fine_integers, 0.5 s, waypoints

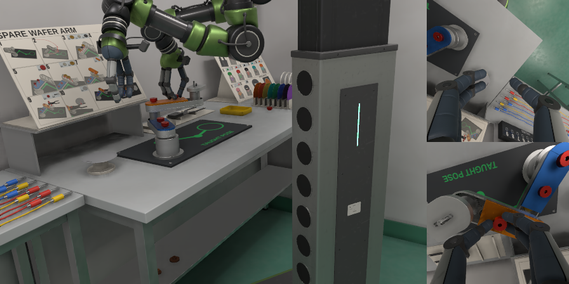R 337 308 163, 0 0 -100, -37 93 0, 16, tips 0 -16 144, 12 16 147, -12 19 147. L 80 541 231, 0 0 -100, -85 52 0, 40, tips 0 29 146, 12 -28 146, -12 -28 146. Base. Camera -923 743 403, 87 -39 -30, -42 -90 -6
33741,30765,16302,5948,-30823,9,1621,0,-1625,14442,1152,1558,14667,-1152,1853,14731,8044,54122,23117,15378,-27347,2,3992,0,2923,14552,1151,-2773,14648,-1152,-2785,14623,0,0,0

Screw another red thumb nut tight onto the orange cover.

33960,30943,16295,16999,-26431,-54,2051,0,-1825,14442,1151,1758,14667,-1152,2053,14730,8050,54082,23136,15381,-27352,-13,4009,0,2855,14545,1151,-2783,14641,-1151,-2795,14617,1,-1,1
